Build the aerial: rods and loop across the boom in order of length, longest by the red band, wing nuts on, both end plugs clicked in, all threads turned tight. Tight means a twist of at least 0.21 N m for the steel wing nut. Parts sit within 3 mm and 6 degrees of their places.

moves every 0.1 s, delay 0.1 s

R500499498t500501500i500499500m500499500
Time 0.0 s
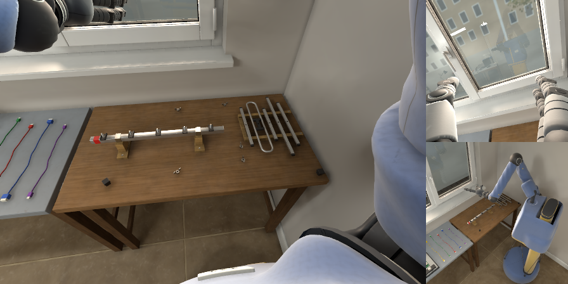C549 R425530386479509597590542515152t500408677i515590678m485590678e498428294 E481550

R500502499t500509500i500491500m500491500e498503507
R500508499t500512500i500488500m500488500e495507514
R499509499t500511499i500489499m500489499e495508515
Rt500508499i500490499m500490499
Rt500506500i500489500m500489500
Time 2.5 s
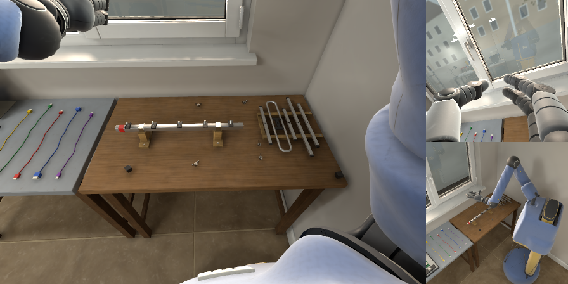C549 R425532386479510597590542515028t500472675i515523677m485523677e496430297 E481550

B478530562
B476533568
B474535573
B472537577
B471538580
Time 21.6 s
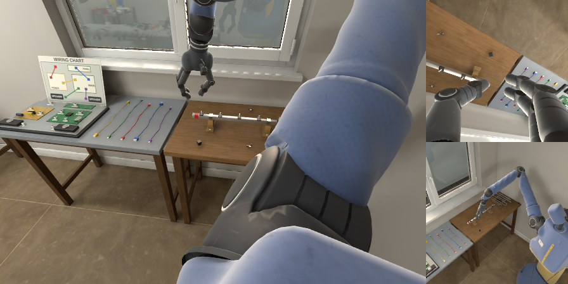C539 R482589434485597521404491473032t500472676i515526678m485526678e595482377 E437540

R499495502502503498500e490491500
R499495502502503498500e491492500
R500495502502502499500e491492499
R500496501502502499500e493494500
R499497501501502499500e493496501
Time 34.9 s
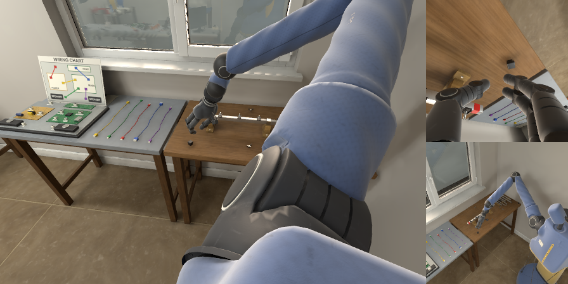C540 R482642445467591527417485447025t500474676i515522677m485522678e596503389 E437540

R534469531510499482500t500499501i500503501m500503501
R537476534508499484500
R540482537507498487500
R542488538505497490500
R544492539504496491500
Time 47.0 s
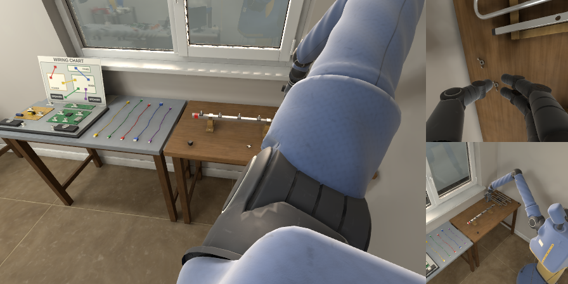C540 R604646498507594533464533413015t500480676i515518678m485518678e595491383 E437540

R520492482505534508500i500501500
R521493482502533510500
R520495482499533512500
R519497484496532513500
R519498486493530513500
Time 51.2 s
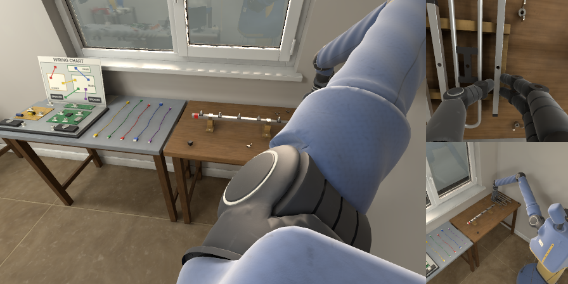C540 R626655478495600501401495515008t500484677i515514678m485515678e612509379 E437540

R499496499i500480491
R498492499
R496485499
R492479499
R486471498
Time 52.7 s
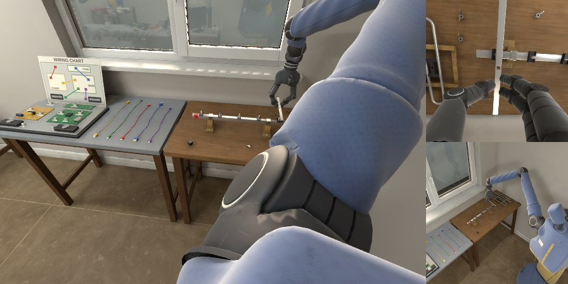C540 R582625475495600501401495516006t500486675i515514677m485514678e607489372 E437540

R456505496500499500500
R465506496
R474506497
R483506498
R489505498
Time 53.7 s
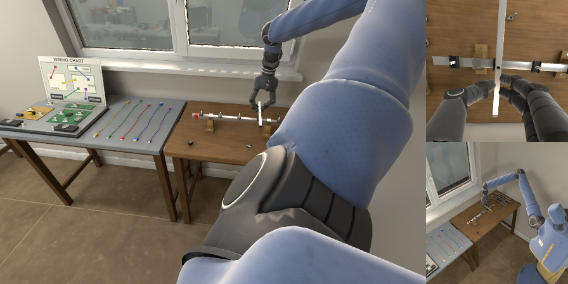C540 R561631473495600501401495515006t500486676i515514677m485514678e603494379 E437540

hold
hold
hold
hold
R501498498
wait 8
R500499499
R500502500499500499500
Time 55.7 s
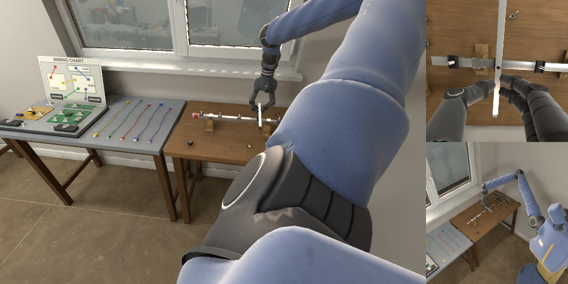C540 R561633474497600499401497515006t500486676i515514677m485514677e601495381 E437540

R500501498
R500501499
R500502499
R500502499
R500503499
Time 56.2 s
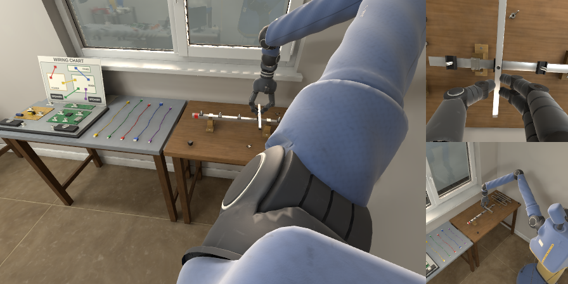C540 R561635474497600499401497515006t500486676i515514677m485514677e601496381 E437540

R501503499
R501503499
R500502499
R500501499
R500501499
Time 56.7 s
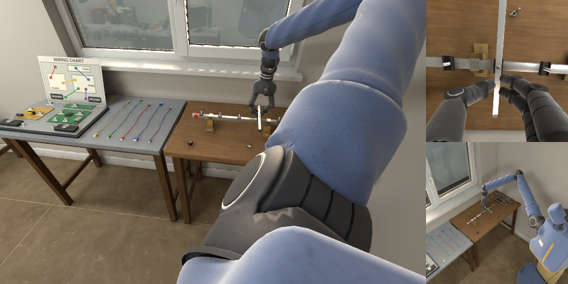C540 R561638474497600499401497515006t500486676i515514677m485514677e601497382 E437540

R500502499
R500502499
R500499499
hold
R500499499
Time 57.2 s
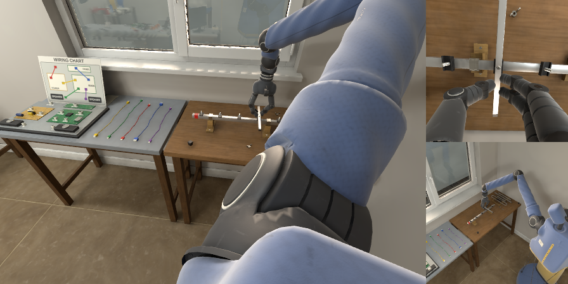C540 R561638474497600499401497515006t500486675i515514677m485514678e601498383 E437540

hold
Rt500524488i500479490m500478489
hold
hold
R500499498502499500500
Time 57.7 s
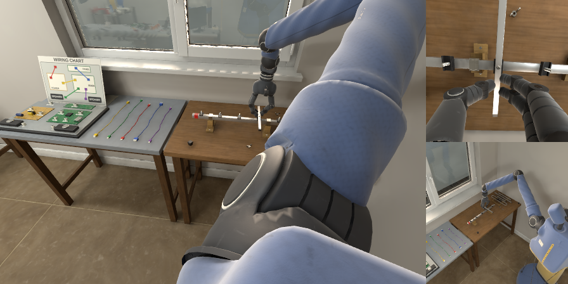C540 R561638474497600499401497515006t500486676i515514677m485514677e601498383 E437540

R499499498503498500500
R500499498503500500500
R502501498501504501500
hold
R500499499500500500500
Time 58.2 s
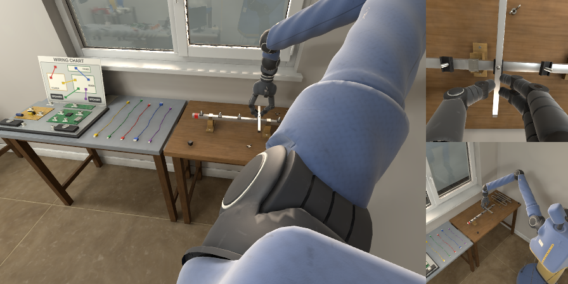C540 R561638474496600501402496517006t500486676i515514677m485514677e603497381 E437540

R499499499501498499500
R500500499
R500501498
R500501498
R500501499
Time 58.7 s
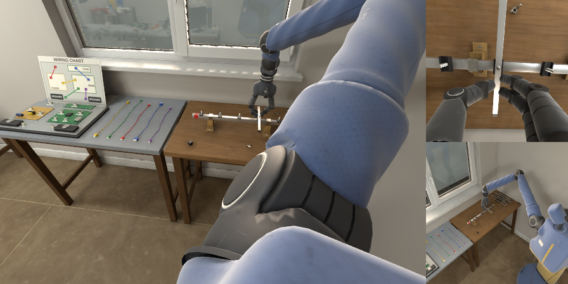C540 R561639474497600502401497516006t500486676i515513677m485514677e603498381 E437540

hold
hold
R500498499
hold
hold
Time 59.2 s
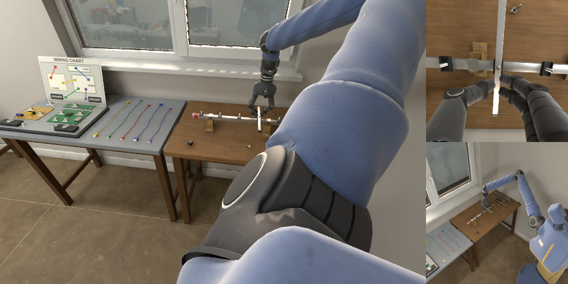C540 R561639474497600502401497516006t500485676i515513677m485514677e603498381 E437540

hold
hold
R500498499
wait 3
R500499499t500516493i500486494m500486494
R501500498t500504499i500497499m500496499
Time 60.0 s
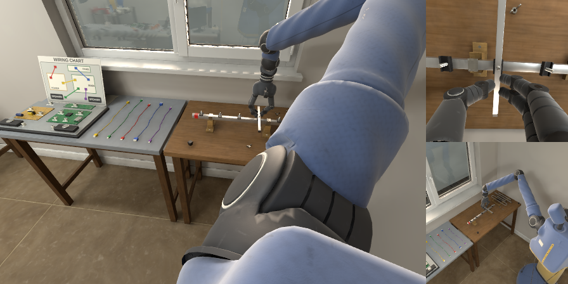C540 R561639474497600502401497516006t500485676i515513677m485513677e603497381 E437540

R501501498t500499500i500501500m500501500
Rt500498500i500502500m500502500
R500501499t500497500i500503500m500503500
hold
Rt500498500i500502500
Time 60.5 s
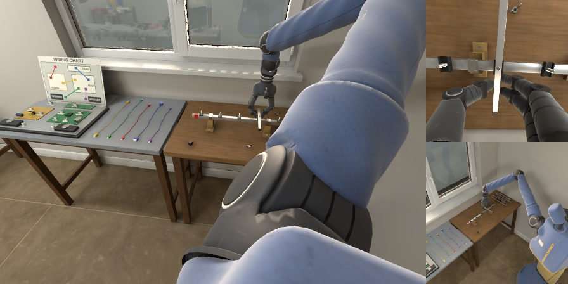C540 R561639474497600502401497516011t500483676i515516677m485516678e603498381 E437540

Rt500498500m500502500
Rt500498500i500502500m500502500
Rt500498500m500502500
Ri500502501
Rm500501500
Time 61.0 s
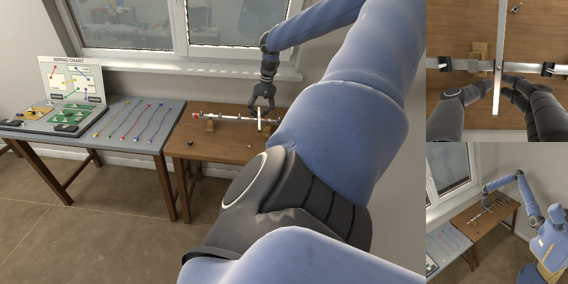C540 R561640474497600502401497516017t500479676i515519677m485519678e603498381 E437540

hold
hold
hold
R501495499
R502492498t500495500i500504500m500504500
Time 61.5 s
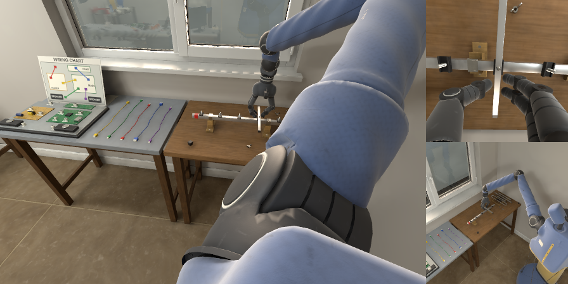C540 R561640474497600502401497516019t500479676i515521678m485520678e603498381 E437540

R506486498503500499500t500487500i500512500m500513500
R511481498506500498500t500482500i500517500m500518500
R519475497510500496500
R527471497514500494500t500493500
R537470497517500493500
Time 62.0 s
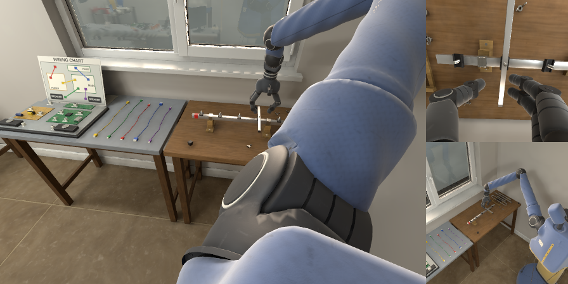C540 R566632474501599511401499516051t500462677i515535678m485536678e606491374 E437540

R545472497518500493500
R552477498516501493500
R556484499513501493500
R558492500508500494500
R558499500502500496500
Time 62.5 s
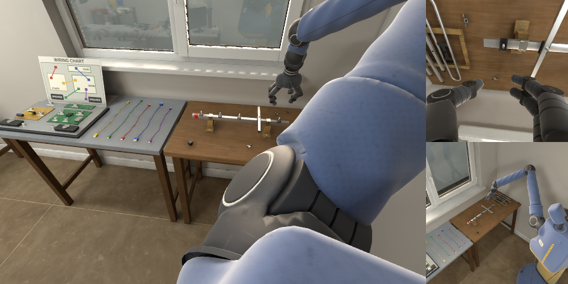C539 R591619475513591538402507517056t500460677i515538678m485539678e615480356 E437540

R557508501496501499500
R555516501491501502500
R551523502486500504500
R546527503484500506500
R539531503483500507500
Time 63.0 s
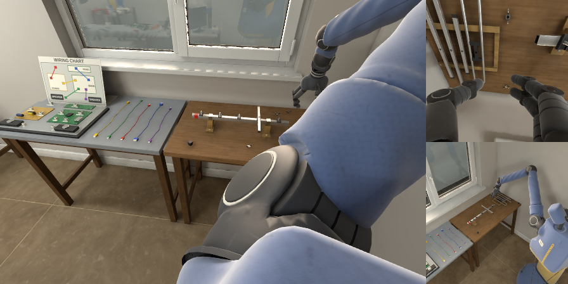C539 R618624475514594532402509517056t500460677i515538678m485539678e618484356 E437540

R532531502484500507500
R524528501487500505500
R517523500490500504500
R510516499494500502500
R505511499497500500500
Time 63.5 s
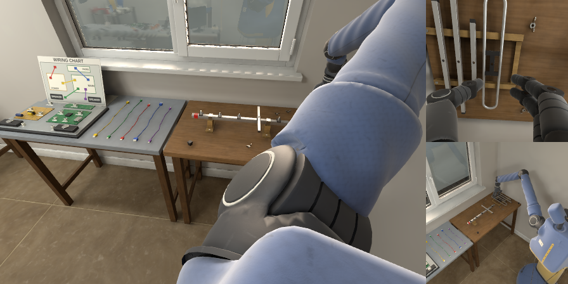C540 R636641475501600504401501515056t500460677i515538678m485539678e612500373 E437540

R502506499
R500503500500500500500
hold
hold
hold
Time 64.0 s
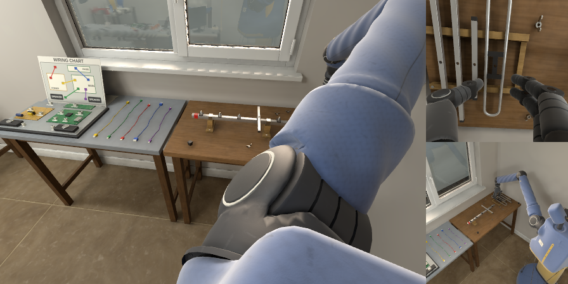C540 R639646476499600500401499515056t500460677i515538678m485539678e611503376 E437540

hold
hold
hold
R499498499
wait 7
R500507499500501499500
R501514499500502499500
R500516499
R500513499
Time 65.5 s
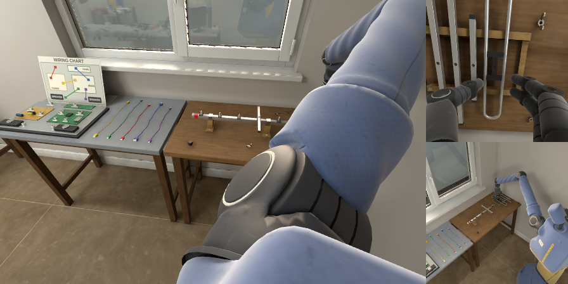C540 R639649476500600499401500516056t500460677i515538678m485539678e612506378 E437540

R499510499
R499507499t500504500i500495500m500496500
R499504499t500501500m500490500
Rt500499500i500494500m500495500
R500499499t500498500i500494500m500501500
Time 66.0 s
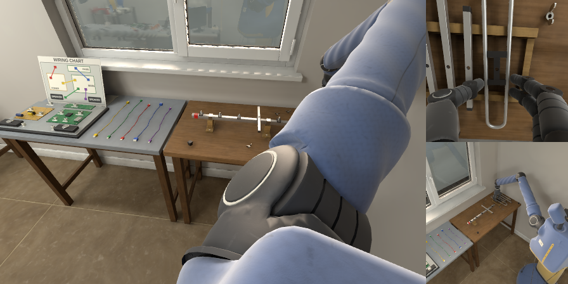C540 R639655476500600500401500516051t500462677i515535678m485535678e612509379 E437540

Rt500505499i500497499m500498499
Rt500513498i500493498m500491498
R499499499t500520495i500488496m500485496
Rt500520494i500486496m500485496
Rt500520494i500485496m500484496
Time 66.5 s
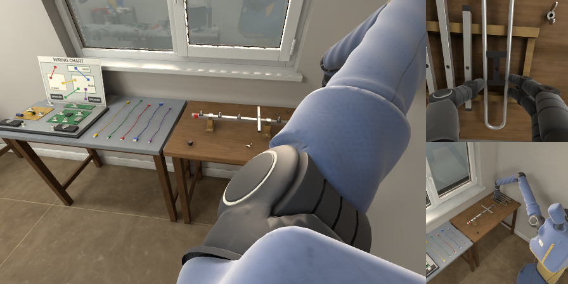C540 R639655476500600500401500516046t500463676i515531678m485533678e612509379 E437540

R499497499
R498494499
R496489499
R493482499
R487474500
R479466500
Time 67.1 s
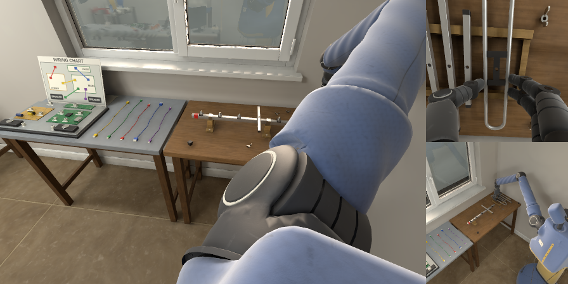C540 R637651475500600500401500516046t500464676i515531678m485533678e612506377 E437540

R471462500
R462460501
R454463502
R448468501
R444475502499501501500
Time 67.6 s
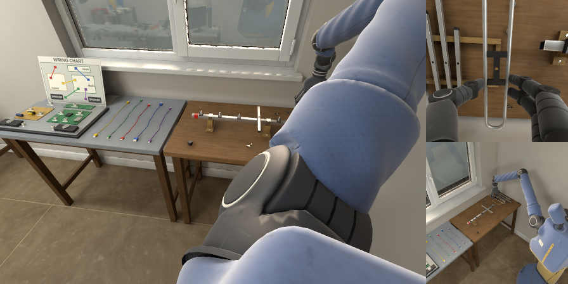C540 R620633476501600500401501516046t500464676i515531678m485533678e608493373 E437540

R440483502
R438489502
R437493502500501500500
R436496502
R436498502
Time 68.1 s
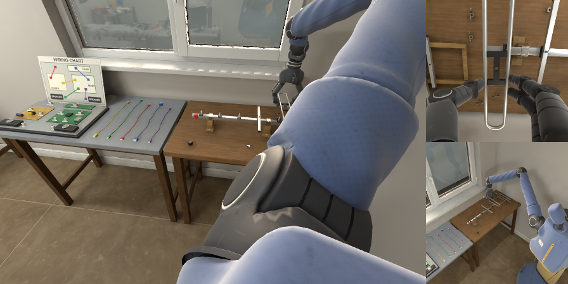C540 R589625478501600500402501518046t500464676i515531678m485533678e603488375 E437540

R436499502
R436498501
R437499501
R437499501500501501500
R437501501
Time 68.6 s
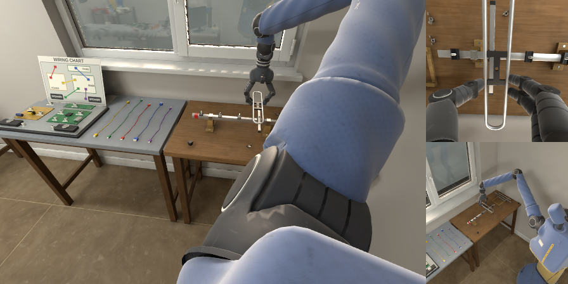C540 R554624479501600500402501518046t500464676i515531678m485533678e595493384 E437540

R439502501e475520526
R444504502
R449505501
R457506500
R467508499
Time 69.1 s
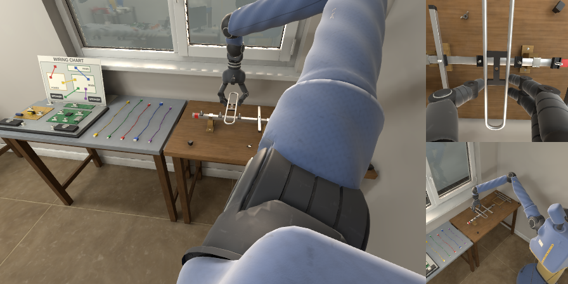C540 R523627480501600500402501519046t500464676i515531678m485533678e584502396 E437540

R476508499
R485506500
R492504499
R497502499
hold
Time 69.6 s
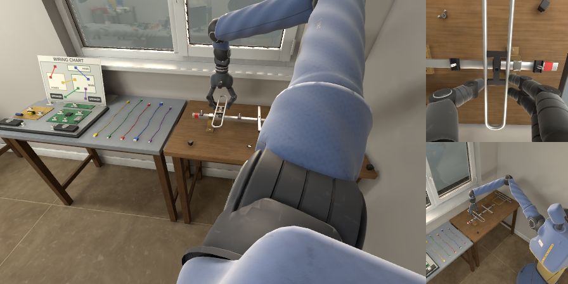C540 R511632480501600500402501519046t500464676i515531678m485533678e579508401 E437540

R500498499
hold
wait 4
R501498498
R502498498
hold
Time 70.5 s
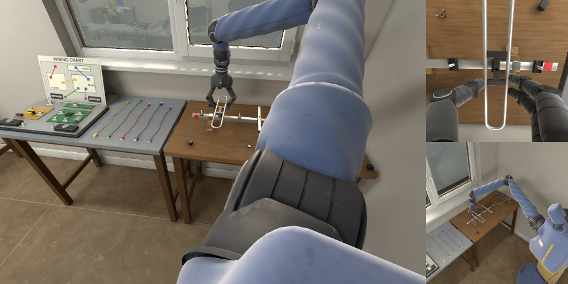C540 R511632480500600500402500519046t500464676i515531678m485533678e579509401 E437540

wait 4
R500498498500501500500
hold
hold
hold
R501499498501500499500
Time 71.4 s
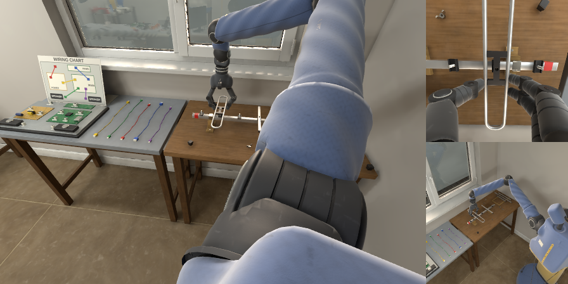C540 R511632480500600500402500520046t500464676i515531678m485533678e579509401 E437540

R501500498501500498500
R501501498
R501501498
R501501498
R500501498
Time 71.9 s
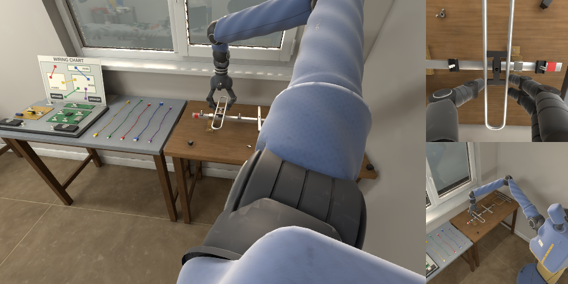C540 R511633480502600501402502520046t500464676i515531678m485533678e578509401 E437540

R500501498
R500502498
R500503498
R501503499
R501503499
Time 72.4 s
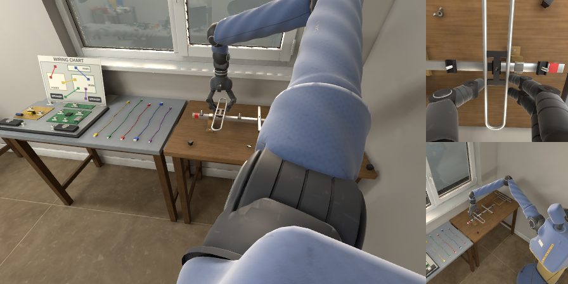C540 R511636480502600500402502520046t500464676i515531678m485533678e578510402 E437540

R501502498
R500501498
R500501499
R501501499
R501500499
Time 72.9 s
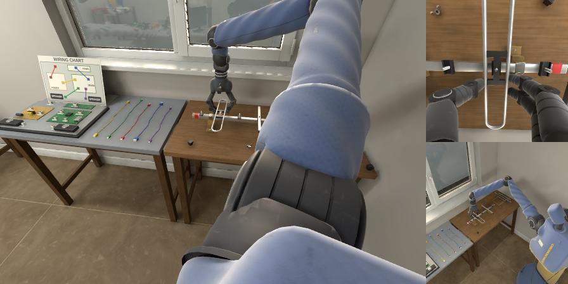C540 R511638480502600500402502520046t500464676i515531678m485533678e578511402 E437540

hold
hold
R500498498
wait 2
Rt500516496i500488497m500487497
Rt500506499i500495499m500495499
Rt500499500i500501500m500501500
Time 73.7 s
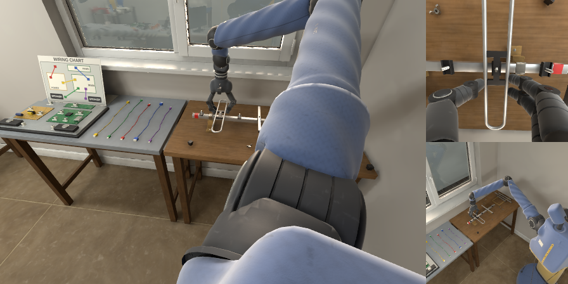C540 R511638480502600501402502520046t500463676i515531678m485533678e578512402 E437540

Rt500498500i500502500m500502500
Rt500497500i500503500m500503500
Rt500497500i500504500m500504500
Rt500497500
Rt500500499i500504500m500503500
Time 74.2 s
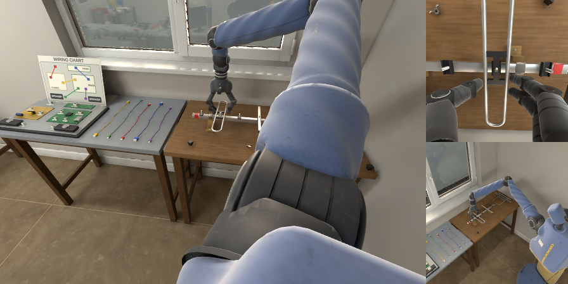C540 R511638480502600501402502520054t500459676i515535678m485537678e578512402 E437540

Rt500501500
hold
Ri500502500
hold
hold
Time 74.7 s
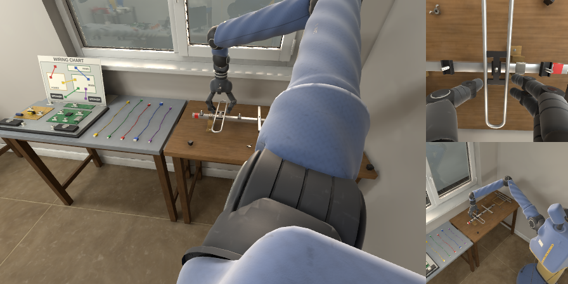C540 R511638480502600500402502520056t500460676i515539678m485539678e578512402 E437540

R502496498501500500500
R503492498502500500500t500504500i500497500m500496500
R507487498504500500500t500511500i500488500m500488500
R513484497507499500500t500511500e512481487
R523481496512499500500t500511500i500488500m500488500e515463477
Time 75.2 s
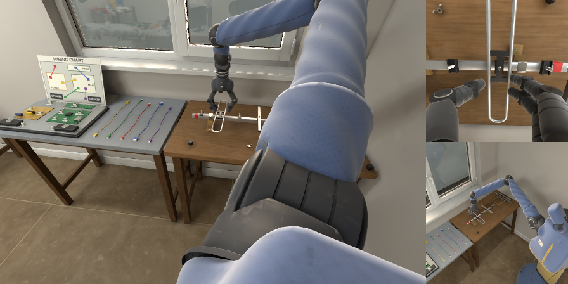C540 R513635480502600505402501520043t500467676i515533678m485532678e580509400 E437540

R532479495516500500500t500511500i500500499m500502500e519455469
R542480494519500499500t500504499i500497499m500497499e527460463
R551483493519500499500t500501500i500497500m500498500e531468461
R558488494516499499500t500503500i500490500m500496500
R561492495513499498500t500503501i500496501m500496501
